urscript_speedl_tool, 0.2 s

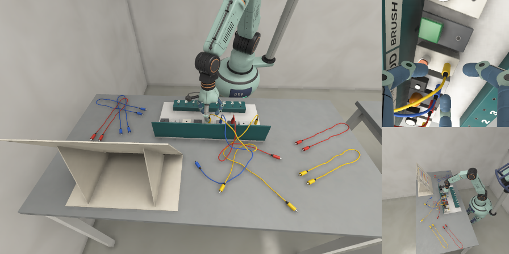R 74 598 613, 7 99 -10, 27 7 96, 56, tips 0 -36 143, 31 18 143, -31 18 143. Base. Camera 688, -2 74 67, 100 2 0

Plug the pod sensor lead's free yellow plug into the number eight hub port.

speedl(in_tool([-0.006, -0.006, -0.157, 0.00, 0.00, 0.00]), a=5)
rq_move(137)
set_thumb([0.000, 0.003, 0.007])
set_index([0.000, 0.000, 0.000])
set_middle([0.006, -0.004, 0.003])
set_base([0.000, 0.000, 0.00])
